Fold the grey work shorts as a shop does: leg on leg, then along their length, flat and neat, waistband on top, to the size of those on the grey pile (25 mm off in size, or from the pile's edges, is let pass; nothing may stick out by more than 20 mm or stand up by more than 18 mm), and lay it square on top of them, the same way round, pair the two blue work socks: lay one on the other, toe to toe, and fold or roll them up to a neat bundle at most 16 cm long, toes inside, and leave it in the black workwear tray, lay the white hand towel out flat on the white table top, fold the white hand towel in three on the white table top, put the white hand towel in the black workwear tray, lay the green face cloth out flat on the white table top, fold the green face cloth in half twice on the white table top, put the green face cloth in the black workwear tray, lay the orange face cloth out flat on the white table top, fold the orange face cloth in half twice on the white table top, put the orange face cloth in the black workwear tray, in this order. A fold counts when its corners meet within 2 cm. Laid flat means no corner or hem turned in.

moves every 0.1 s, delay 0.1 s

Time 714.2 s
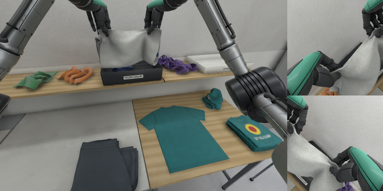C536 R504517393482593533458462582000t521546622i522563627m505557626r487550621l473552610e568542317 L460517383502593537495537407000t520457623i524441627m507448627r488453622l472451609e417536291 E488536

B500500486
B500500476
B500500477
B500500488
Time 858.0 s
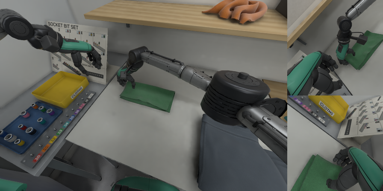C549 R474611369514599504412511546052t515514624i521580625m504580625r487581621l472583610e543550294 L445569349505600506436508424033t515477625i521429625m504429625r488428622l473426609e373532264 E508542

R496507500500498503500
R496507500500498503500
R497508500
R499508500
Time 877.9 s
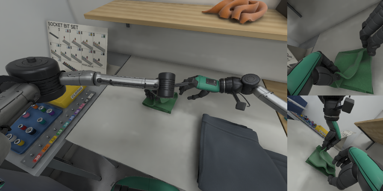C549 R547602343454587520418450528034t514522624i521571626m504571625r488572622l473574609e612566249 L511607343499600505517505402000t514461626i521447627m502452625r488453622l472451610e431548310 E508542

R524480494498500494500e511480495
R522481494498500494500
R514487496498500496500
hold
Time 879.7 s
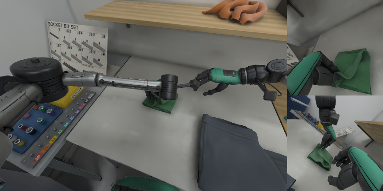C549 R559593340463592517414460530034t514522624i521571626m504571625r488572622l473574609e617558247 L513607342499600508521508402000t514460625i521446627m502452625r488453622l472451610e433549310 E508542

L513502488506491501500
L512504490506491502500
L511506490505491502500
L511506491505491502500
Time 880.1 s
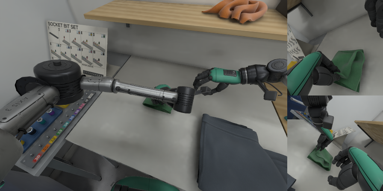C549 R558593340463592517414460530034t514522624i521571626m504571625r488572622l473574609e617557247 L518608337495599516534517407000t514460625i521446627m502452625r488453622l472451610e444551310 E508542

L510506491505491502500
L508507492504492502500
L506507495503494502500
L505507496502496501500i497527487
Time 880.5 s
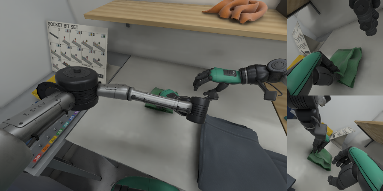C549 R558593340463592517414460530034t514522624i521571626m504571625r488572622l473574609e617557247 L522611334490597521544524414000t514460625i521446627m502452625r488453622l472451610e454555308 E508542

L504506497502496501500
L502503498i497527487
L501501499
hold
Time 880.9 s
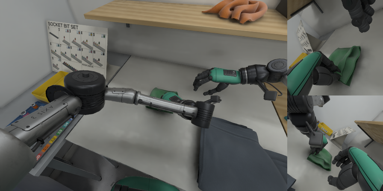C549 R558593340463591517414460530034t514522624i521571626m504571625r488572622l473574609e617557247 L523613333487596523548526416000t514460625i522446627m502451625r488453622l472451610e458557306 E508542

hold
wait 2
L500496500
L501493500
L502495500
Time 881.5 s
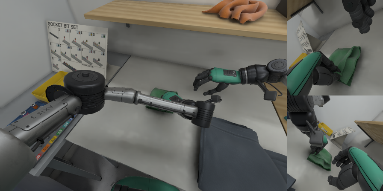C549 R558593340463591517414460530034t514522624i521571626m504571625r488572622l473574609e617558247 L523612333487596523548526416000t514460625i522446627m502451625r488453622l472451610e458557306 E508542

L504498499
L505499498
L505500498
hold
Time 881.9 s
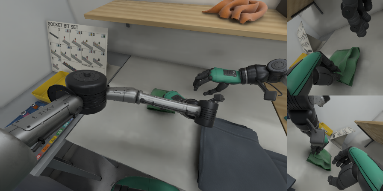C549 R558593340463591517414460530034t514522624i521571626m504571625r488572622l473574609e617558247 L525611333487597523548526416000t514460625i522446627m502451625r488453622l472451610e460557306 E508542

hold
hold
L500500500t506462480i497524489m503508496r500499500l500498500
Lt504475489i498516493m502504497r500498500l500497500
Lt502497497i499501498m501495499r500491500l500492500
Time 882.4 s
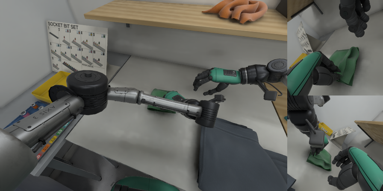C549 R558593340463591517414460530034t514522624i521571626m504571625r488572622l473574609e617558247 L526612333487597523548526416000t514460625i522446627m503451625r488453622l473451609e460557306 E508542

Lt501499499i499502498m501497500r500495500l500495500
L501499499t500505499i498496499m501492501r500492500l500492500
L501498499t501503500i498499499m501495501r500497500l500496500
L501496497t500509499i498493498m501489500r500492500l500494500e502495501
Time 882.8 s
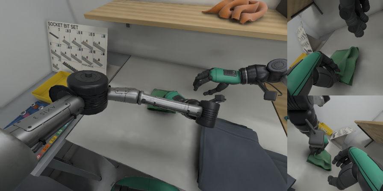C549 R558593340463591517414460530034t514522624i521571626m504571625r488572622l473574609e617558247 L526611333487597523548526416003t515462624i521444626m504445625r488445622l473443609e461557306 E508542

L502493495t500503500i499498499m500497500r500497500l500497500e503494501
L503492494t500507500i501493500m500494500r500493500l500493500e504491502
L502491494t500504500i501496501m499498500e503488503
L499486494499503499500t500507500i501493501m500494500r500492500l500492500e496486505
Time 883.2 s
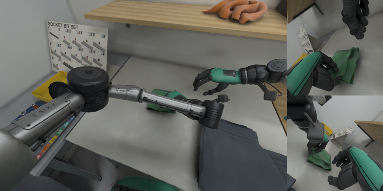C549 R558593340463591517414460530034t514522624i521571626m504571625r488572622l473574609e617557247 L527609331487596523548526416016t515468624i521438625m504438625r488438622l472436609e462554306 E508542

L495480495497505499500t500503500i500498500m500498500r500497500l500497500e488481508
L493479496496506499500t500504500i500496500m500496500r500496500l500496500e486476509
L491479496497507499500e484474508
L484480500497509499500l500497500e472476508
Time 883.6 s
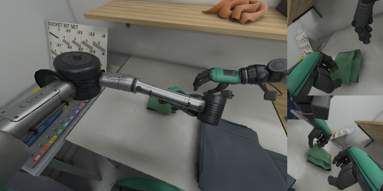C549 R558592340463591517414460530034t514522624i521571626m504571625r488572622l473574609e617557246 L525601328491597520541522412025t515473624i521433625m504433625r487433622l472431609e458546309 E508542

L476482505497512499500t500502500i500498500m500498500r500498500e461479507
L471483507497513500500i500499500m500499500e456473505
L471483507497513500500i500499500m500499500l500499500e456471501
L472482507497513500500e453477497
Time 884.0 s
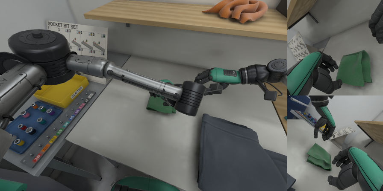C549 R558593340463591517414460530034t514522624i521571626m504571625r488572622l473574609e617557246 L515593330495598518525519405030t515476624i521431625m504431625r487430622l472429609e443535312 E508542

L472482507498513500500i500499500m500499500r500499500e452484493
L472483507498513500500e451487489
L471483507497513500500t500501500l500499500e451490485
L471483507497513499500e453492481
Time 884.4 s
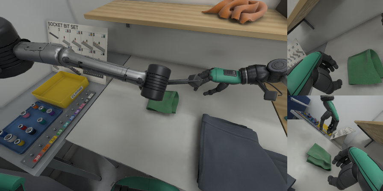C549 R558593340463591517414460530034t514522624i521571626m504571625r488572622l473574609e617558247 L503586333499599515505515401031t515476624i521430625m504430625r487429622l472428609e423527309 E508542

L471483508498513499500e454494477
L468485509498514500500e450496471
L463488509498515500500e452498465
L461490509499515500500
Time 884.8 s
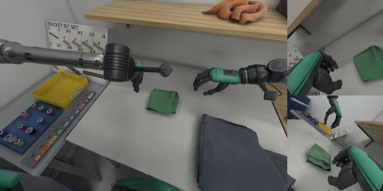C549 R558593340463591517414460530034t514522624i521571626m504571625r488572622l473574609e617558247 L489579337502599512485512402031t515476624i521430625m504430625r487429622l472427609e402524299 E508542

L461490510499515500500
L461490510498516501500
L460490510498516501500
L460490510499515500500
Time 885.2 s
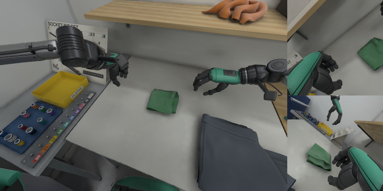C549 R558593340463591517414460530034t514522624i521571626m504571625r488572622l473574609e617558246 L472574341504600509462510408031t515477624i521430625m504430625r487429622l472427609e383526282 E508542

L464491509499514500500
L478494506500509500500
L492498502
hold
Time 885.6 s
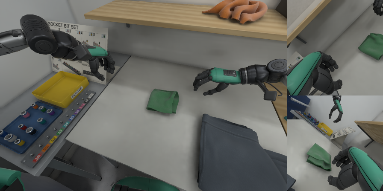C549 R559593340463591517414460530034t514522624i521571626m504571625r488572622l473574609e617558247 L460571344506600508448510415032t515477624i521430625m504430625r487429622l472427609e376529269 E508542

L501500500
hold
hold
R502499499 L512504499499506501500t500501500i500499500m500499500r500499500l500499500
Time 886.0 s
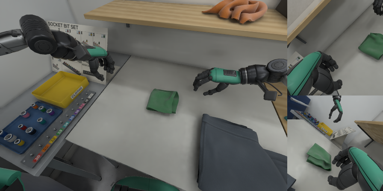C549 R558593340463591517414460530034t514522624i521571626m504571625r488572622l473574609e617558247 L460571344505600508448509415032t515477624i521430625m504430625r487429622l472427609e376529269 E508542

R504498498 L524508498499512501500t500503500i500497500m500497500r500497500l500497500
R506498498 L528509498499514501500
R506498498 L528509498499514501500t501503500i500497500m500497500r500497500l500497500e513495521
R506498498 L528509498499514501500e512495520
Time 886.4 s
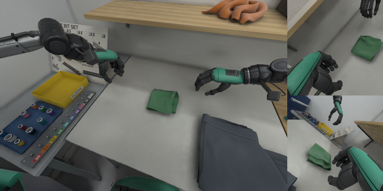C549 R560592339463591517414460530034t514522624i521571626m504571625r488572622l473574609e617557246 L469575343505600505434507425037t514479624i521427625m504427625r487427622l472425610e379529275 E508542

R505497498 L527509498500514501500t500502500i500498500m500498500r500498500l500498500e515496521
R505498498 L527510497499514501500
R505497498 L528508498499514500500t500502500i500498500m500498500r500498500l500498500
R505498498 L527509498499514500500
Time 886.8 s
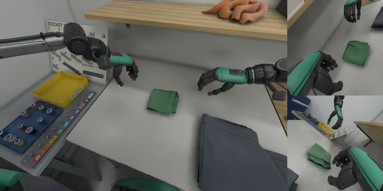C549 R563591338463591517414460530034t514522624i521571626m504571625r488572622l473574609e618556245 L481579342504600503419505441041t515481624i521425625m504425625r487425622l472423610e385527284 E508542

R505498497 L527509498500513500500t500503500i500498500m500498500r500498500l500498500
R505498497 L527509498500513501500
R505498498 L527510497499514501500i500498500m500498500r500498500l500498500
R504498499 L528512497500515501500e523502519
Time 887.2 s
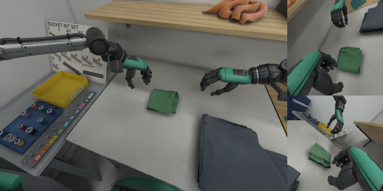C549 R565590337463592517414460530034t514522624i521571626m504571625r488572622l473574609e619555243 L493583341503600501409503459045t515483624i521423625m504423625r487423622l472421610e394528293 E508542

R503499499 L529515496502515501500t500501500
R502499499 L529515496503514501500m500499500
R502498499 L529515495502514501500t500502500i500499500m500499500r500499500l500499500
R502498499 L528516495502515501500
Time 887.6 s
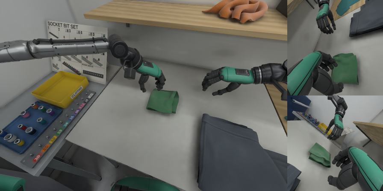C549 R566590337463591517414460530034t514522624i521571626m504571625r488572622l473574609e619555243 L506589340501600503402501480047t515484624i521422625m504422625r487421622l472420610e404530301 E508542

R502498499 L528516495502515501500i500498500m500499500r500498500l500498500
R502499499 L529515496503515501500i500499500
R502499499 L529516496503515501500t500501500i500499500m500499500e531508511
R502499499 L529516495502515501500i500499500m500499500
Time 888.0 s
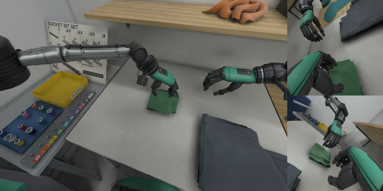C549 R567589337463591517414460530034t514522624i521571626m504571625r488572622l473574609e619555242 L519597338500600506400499504050t515486624i521421625m504421625r487420622l472418610e416535307 E508542

R502498499 L527515495502514501500
L518517496501508501500
L509516498501503500500
L504516498
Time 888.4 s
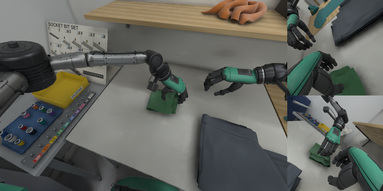C549 R567589337463591517414460530034t514522624i521571626m504571625r488572622l473574609e619554242 L528604337499600508402497520051t515486624i521420625m504420625r487420622l472418610e428539311 E508542

L503515498
R500500499 L503509499
hold
hold
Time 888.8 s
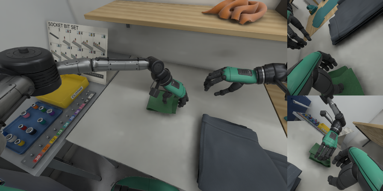C549 R568589336463592517414460530034t514522624i521571626m504571625r488572622l473574609e620554242 L530609336499600509402498520051t515486624i521420625m504420625r487420622l472418610e431543311 E508542

L499500499
L499501499
L502505499500499500500
L505510499
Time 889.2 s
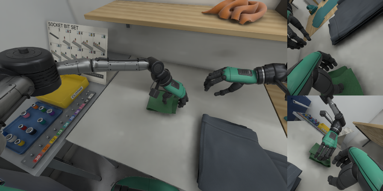C549 R568589336463591517414460530034t514522624i521571626m504571625r488572622l473574609e620554242 L530610336499600509402498520051t515486624i521420625m504420625r487420622l472418610e431543311 E508542

L504512499
L501511499e502503500
L500506499e500500500
L500502500e500499500
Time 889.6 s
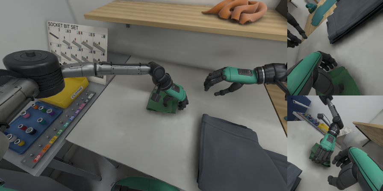C549 R568589336463591517414460530034t514522624i521571626m504571625r488572622l473574609e619554242 L531615335499600509402497519051t514486624i521420625m504420625r487420622l472418610e432545310 E508542

L500500500t501500501
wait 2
Lt501501500
L500501500
L500502500
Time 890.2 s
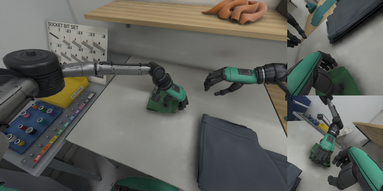C549 R568589336463591517414460530034t514522624i521571626m504571625r488572622l473574609e620554242 L531615335499600509402497519052t515486625i521420625m504420625r487420622l472418610e433544311 E508542

hold
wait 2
L500502500
hold
L499501500
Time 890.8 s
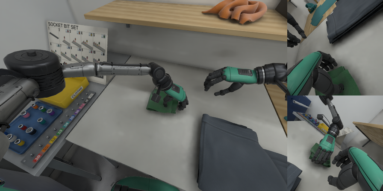C549 R568589336463591517414460530034t514522624i521571626m504571625r488572622l473574609e620554242 L531615336499600509402497519052t515487624i521420625m504420625r487420622l472418610e433545311 E508542

Lt501500500
hold
Lt501498500i500501500m500501500r500504500l500504500
L498501500t501490499i500505500m500503500r500506500l500506500
L497501500t501479497i499511499m500506499
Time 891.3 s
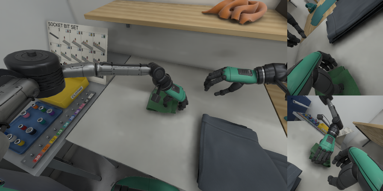C549 R568589336463591517414460530034t514522624i521571626m504571625r488572622l473574609e620554242 L531615336499600509402497519051t515486624i521420625m504420625r487421622l472420610e433545311 E508542

L497501500t503467491i499518497m500510498r500504500l500503500
L498501500t503466489i499519496m500512497r500505500l500504500
L498501500t502479493m500510498r500507500l500507500
L498501501t500495500i500507499m500507500r500508500l500509500
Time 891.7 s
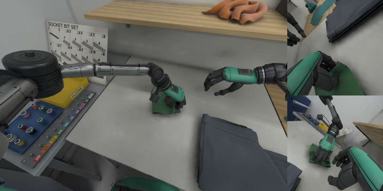C549 R568589336463591517414460530034t514522624i521571626m504571625r488572622l473574609e620554242 L530616336499600509402497519008t517457618i520436623m504432623r487428622l472425610e432545310 E508542

L497501501t500501502i500505500m500503501r500508500l501508500
L497501501t500504502i500504500r500506500l501506500
L497501500t499505503i500503500m500502501r500505499l500504500
L497501500r500504499l500503500
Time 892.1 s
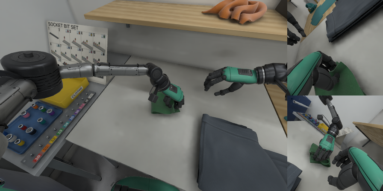C549 R568589336463591517414460530034t514522624i521571626m504571625r488572622l473574609e620554242 L529616336499600509402498519008t517459620i520436624m504435624r487436622l473435610e431545310 E508542

L496501501t499504502
L496502501t500498500i500505499m500503499r500503500l500502500
L497502500t500494498i500507498m500504499r500503500l500502500
L497501500t501487495i500511497m500506498
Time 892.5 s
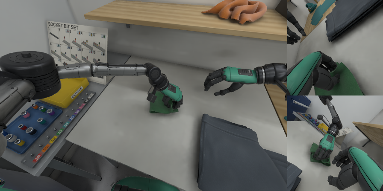C549 R568589336463591517414460530034t514522624i521571626m504571625r488572622l473574609e620554242 L528616336499600509402498519008t516460621i520438625m504437625r487439622l472438610e430545310 E508542

L497501500t502482492i500514495m501507497l500502500
L497502500t503476488i500517494m501509497r500502500
L497502500t503475487i499518493m501509497
L497501500t503475487i499519493m500509497
